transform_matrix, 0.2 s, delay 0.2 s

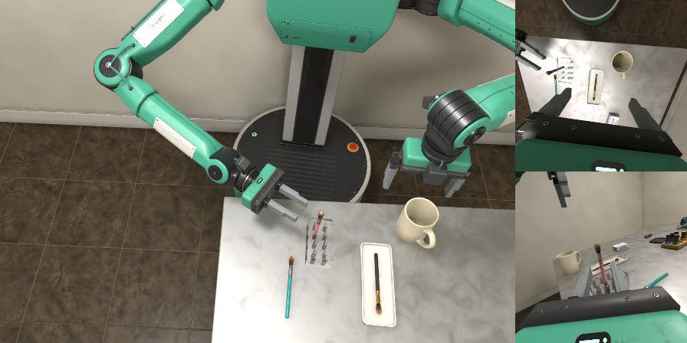R 613 -16 114, 44 90 -1, 90 -44 -2, 36. L 622 205 289, 0 0 -100, 0 100 0, 110. Camera 1158 -53 1092, -54 -6 -84, -14 99 2
right matrix: 0.016 0.899 0.438 0.613 -0.001 -0.438 0.899 -0.016 1.000 -0.015 -0.006 0.114; gripper: 0.036
left matrix: -1.000 0.000 -0.002 0.622 0.000 1.000 0.000 0.205 0.002 0.000 -1.000 0.289; gripper: 0.110

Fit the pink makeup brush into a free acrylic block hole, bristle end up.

right matrix: 0.016 0.900 0.435 0.596 -0.002 -0.435 0.900 -0.051 1.000 -0.015 -0.005 0.134
left matrix: -1.000 0.000 -0.001 0.622 0.000 1.000 0.001 0.205 0.001 0.001 -1.000 0.289
